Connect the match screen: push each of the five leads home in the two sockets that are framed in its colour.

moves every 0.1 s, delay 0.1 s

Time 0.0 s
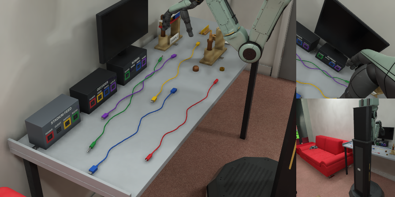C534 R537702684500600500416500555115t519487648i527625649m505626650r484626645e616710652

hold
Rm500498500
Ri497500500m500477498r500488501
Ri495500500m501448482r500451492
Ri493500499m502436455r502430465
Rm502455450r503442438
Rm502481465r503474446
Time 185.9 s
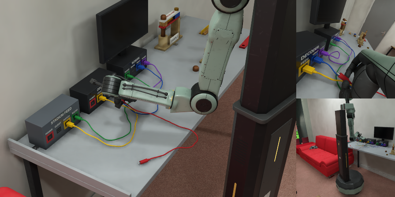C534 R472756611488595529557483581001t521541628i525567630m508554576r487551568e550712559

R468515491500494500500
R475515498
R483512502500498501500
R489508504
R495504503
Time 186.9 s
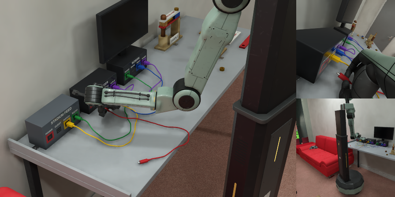C534 R457763612496597523550482585001t521541628i525567630m508554576r487551568e532708562

R483494511491501486500
R487495508495501491500
R492497505498501496500
R495499503t505513494
R495500503
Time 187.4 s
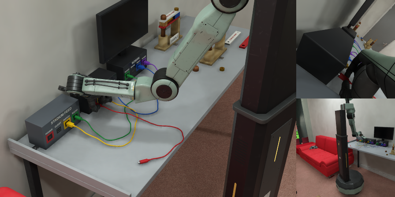C534 R451761616511598514549483585001t522541628i525567630m508554576r487551568e518701566

R496500503
R496500502
R496500502
hold
hold
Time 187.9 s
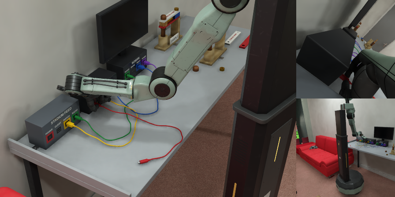C534 R450761616511598514549483585001t522541628i525567630m508554576r487551568e516700566

R496499502500501500500t505516492i503486491
R496499503500503500500t506524486i505479485
R495499503500504501500t506525486i505478485
R494499503500504501500t506526486i505476484
R494499504500504500500t507525486
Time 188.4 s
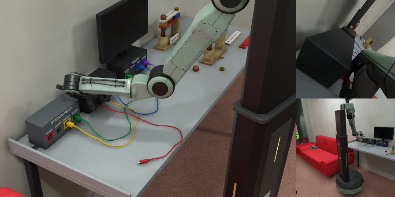C534 R449761617512598513554483582000t520543627i525568630m508554576r487551568e514699567

R493499504500504500500
R492499504500504500500
R492499504500504500500
R491499504500503500500t507524486
R491499504500503501500
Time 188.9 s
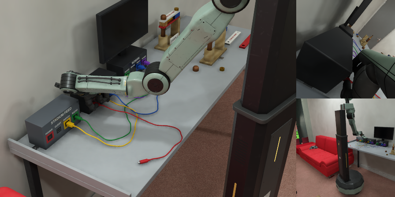C534 R448761617513598513559482579000t519543627i525567630m508554576r487551568e509696568

R492500504500504500500
R492499504500504500500
R492498503
hold
hold
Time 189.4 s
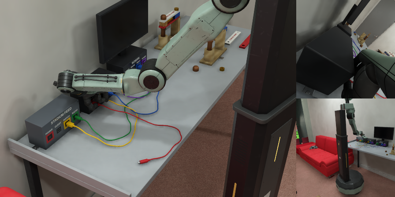C534 R448761618513598512563482575000t517544627i525568630m508554576r487551568e507694569

R493499503t505513494i503486492
R494499502t501500500i500499500
R496499500t500499500i501500500
R498499499i500500499
R501499498t501499500i500500499
R503498497
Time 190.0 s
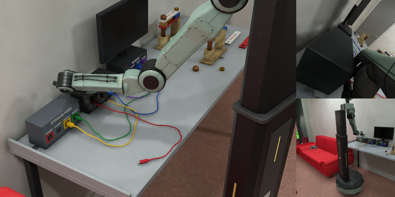C534 R447761617513598512563483576001t517542627i524570631m508554576r487551568e507694569

R504495497501499503500t501495500i500504499m500500501r500500501
R505492497502497507500t503491501i499509499m500499506r500498506
R506490497503496511500t504493501m500499507r500499506
R507488497504496514500t503497501i499504500m500500507r500499507
R509487496505495515500t502500501m500500507r500499506
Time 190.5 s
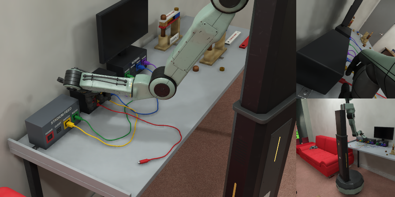C534 R450755616493598517561490579012t521534628i523578630m508553584r487550575e521703565

R509487495505494516500m500499506r500499505
R511487492505493515500r500499503
R513486488504492512500m500500502
R517485481503490507500
R521484473502488502500
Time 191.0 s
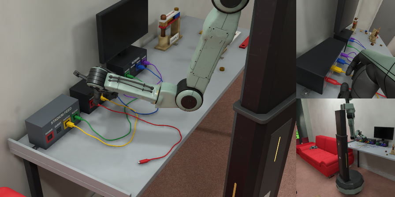C534 R455747610471593521550496586012t522534629i523578630m508553589r487548579e544711560

R524484467500486498500
R525485462499484494500
R526490460499483493500
R527495460500483492500
R527499460500483492500
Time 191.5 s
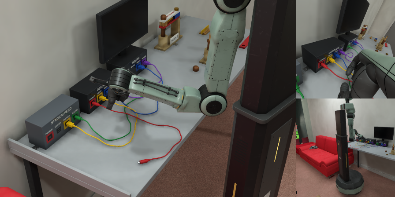C534 R469740589474596513522493597012t522534629i523578630m508553589r487548579e564713558

R526503460499482493500
R526505460498482494500
R526505461499482494500
R526507461499482495500
R525509462498482495500
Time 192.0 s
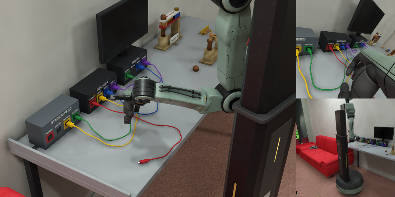C534 R485743564482598504484493599012t522534629i523578630m508553589r487548579e580712563

R525513462498483494500
R524517462499483493500
R524521462499484492500
R524525461499486490500
R521523467500489491500
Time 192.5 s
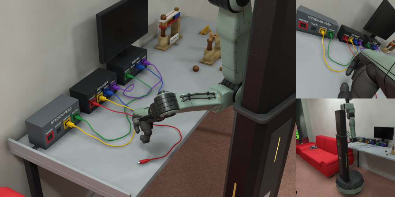C534 R498752545493600500458497591012t522534629i523578630m508553589r487548579e584711573

R515517475500492492500
R509510485499495495500
hold
hold
R500501500500500499500
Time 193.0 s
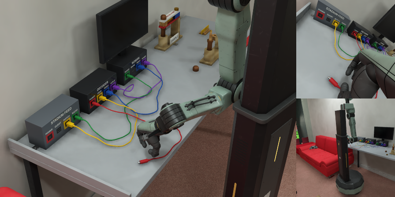C534 R502757538500600500451500587012t522534629i523578630m508553589r487548579e581711574

hold
Rt501499500i500501500
R500503500
R499507500i500501500
R499512499t500499500
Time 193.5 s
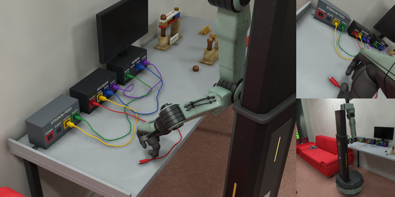C534 R502758538501600500451500587013t523534629i523579630m508553589r487548579e581711573

R498516498
R498517498
R498516498500499500500
R498513499
R499511499
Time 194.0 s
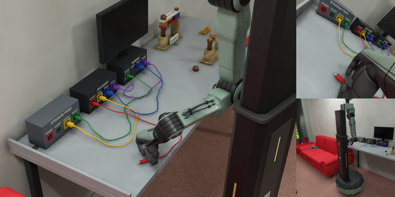C534 R501767537501600501450500587014t523533629i523579630m508553589r487548579e581711573

R499509499
R499507499
R499505499
R500505500
hold
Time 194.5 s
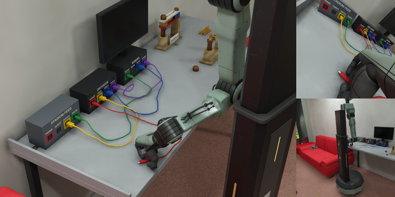C534 R501771537500600500450500587014t523533629i523579630m508553589r487548579e580711573

hold
Rt500502500i500499501
Rt499505500i500496501
hold
Ri500496501
Rt500502500i500496501
Ri500496501
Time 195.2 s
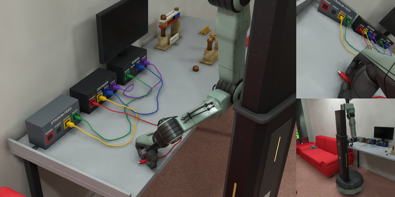C534 R501771537500600500450500587007t522538629i524575630m508553589r487548579e580711573

Rt500502500i500496501
Rt500502500i500496501
Rt500503500i500496501
Rt501500499i500499500
Rt501506497i501495498m500500498r500500498
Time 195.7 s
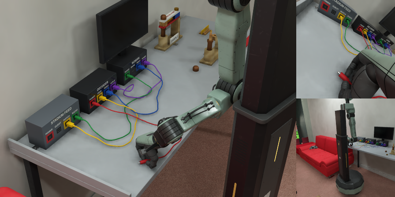C534 R500771537500600500450500587002t522540629i524570630m508553589r487548579e580711573

Rt502511494i502491494m500500496r500500496
Rt501513494i502489494
Rt502512495m500500496r500500496
Rt502512495i502488495m500500496r500500497
Rm500500496r500500497
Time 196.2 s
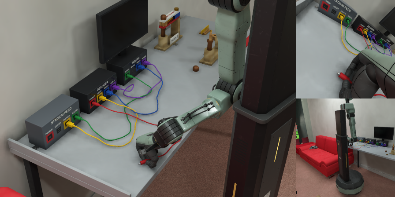C534 R501771537500600500450500587000t522542627i525569629m508553584r487548574e580711573

Rt502512495m500500496r500501497
hold
Rm500500496r500501497
R500499500
R500495500499501500500t503513494m500501497r500501498
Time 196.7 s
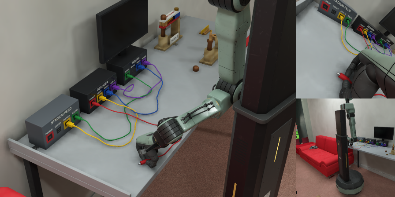C534 R501771537500600500450500587000t521542628i525568629m508553578r487550570e580711573

R500488500499502501500
R499481500498504502500r500502499
R496476501496508503500
R490473503495510505500
R480472504493511508500
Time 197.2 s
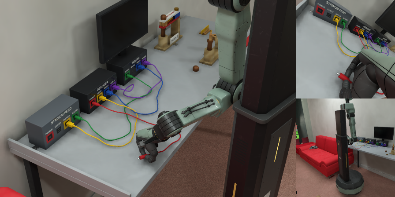C534 R499761537496600496458502591000t521542628i525568630m508554576r487552568e581711572

R471474504492511509500
R464478505492512509500
R460482506493513509500
R459487506494514507500
R458493505494515505500
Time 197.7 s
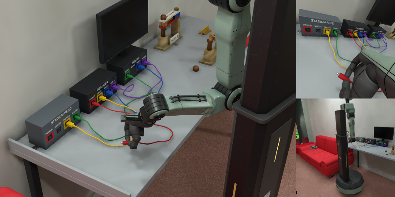C534 R480749540478596484479511597000t521542628i525568630m508554576r487552568e572713562

R458497505494516504500
R459499505494517504500
R459500505494517503500
R460501505494517502500
R461504505494517501500
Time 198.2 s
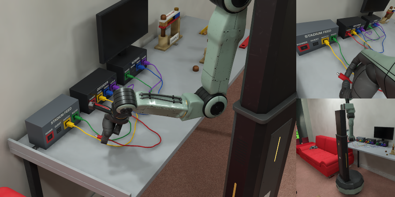C534 R456748543466592481510523597000t521542628i525568630m508554576r487552568e551712552

R461508505495517500500
R462514504495517499500
R463518504495516498500
R465519505496514499500
R468518506497512500500
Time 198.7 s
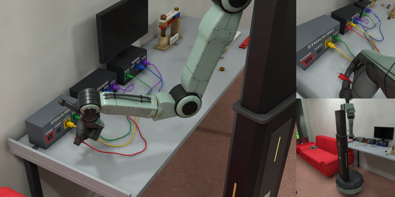C534 R432756546462591484542532585000t521542628i525568630m508554576r487552568e528705548

R474517507498508500500
R480515508499504500500t504512494
R486511507499502500500
R492507505
hold
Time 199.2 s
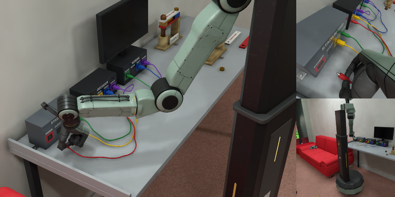C534 R422763549461591485550534580000t522542628i525568630m508554576r487552568e517700548

hold
R500500500
R500500500
R498499502499499498500
R492497506496497493500
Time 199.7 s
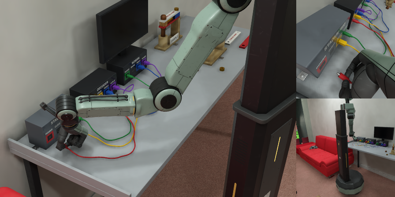C534 R422764550461591485549534580000t522542628i525568630m508554576r487552568e516700548

R485495511493495488500
R482495513491494486500
R484495512492495488500
R489496509496497493500
R494498505
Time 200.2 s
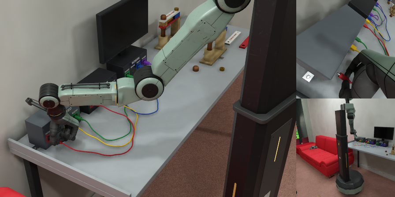C534 R415762555482594471550535580000t522542628i525568630m508554576r487552568e499688552

R496499503
R496500503
R495500503
R495500502t503512495i502488493
R496499502
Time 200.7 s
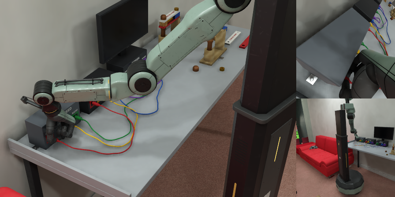C534 R413762557483594470549534580000t521542628i525568630m508554576r487552568e496686553

hold
hold
R497500501500501500500
R496500502500503500500t505519490i504482488
R495499503500504500500t506524486i505477484
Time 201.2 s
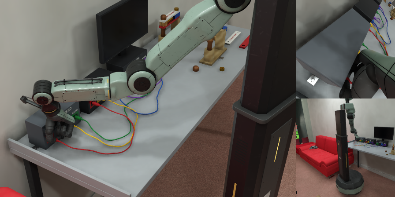C534 R413762557483594471551534579000t521542628i525568630m508554576r487552568e495685553

R495499503500504500500t506524486
R495499503500504501500t507525486i506476483
R494499502500504501500
R494499502500504500500
R494499503500504500500
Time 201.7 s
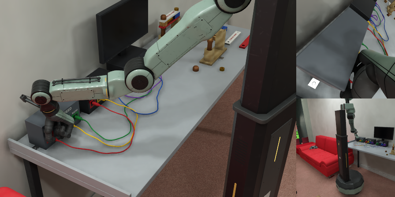C534 R411762557480594473556534575000t520543627i525568630m508554576r487552568e493683553

R494499503500504500500
R493499504499504500500
R492499504499503500500
R492499504500503501500t507524486i506476484
hold
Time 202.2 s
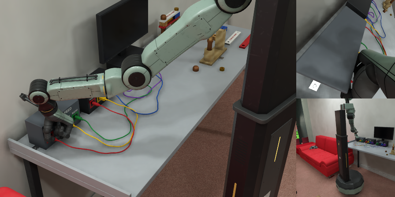C534 R411761558479594473562534571000t519544627i525568630m508554576r487552568e491681553

R492499504
hold
hold
R493499504t504513494i503487493
R494499503500500500500t500499500i500499500
R496499502i499500500
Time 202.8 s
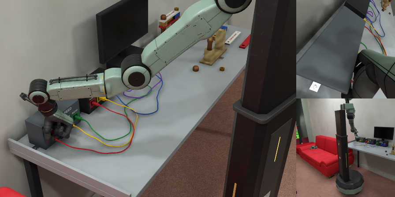C534 R410761558478594474563534570000t516543627i525569631m508554576r487552568e491681553

R498499500
R501499498t501500500i500500499
R503498497t501499500i500500499
R504496496503499501500t501495501i500504499m500500501r500500501
R504493496507499503500t503491501i499508499m500499506r500498505
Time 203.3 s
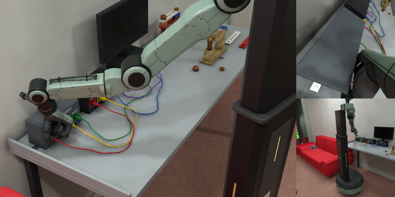C534 R411760558477594476562533571003t518541627i524572630m508554576r487552568e493682553

R505490495511498504500t503494501i499509500m500498509r500497508
R507488496515498505500t503497501i499505500m500498509r500497508
R508487495517498506500i500501501m500500507r500499506
R509487495517498507500i500498500
R510487495517497506500t501500500r500500502
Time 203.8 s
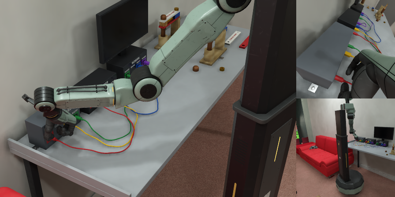C534 R414753556468595501556518581012t521535629i523579630m508552588r487549578e502690545

R511486496516496505500i500499500m499500501
R515482497512493505500
R521478500508490504500m500500501
R525477503505489503500
R526479504503488502500
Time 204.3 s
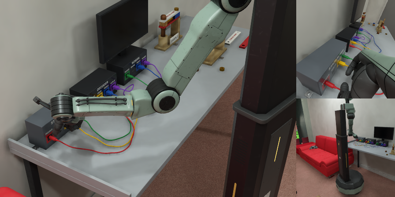C534 R423742555459590513542506590011t522535629i523578630m508552589r487548579e519701543

R528480504502487500500
R531482504502485499500
R534483505502484499500
R538486506502483498500
R541489506502483497500
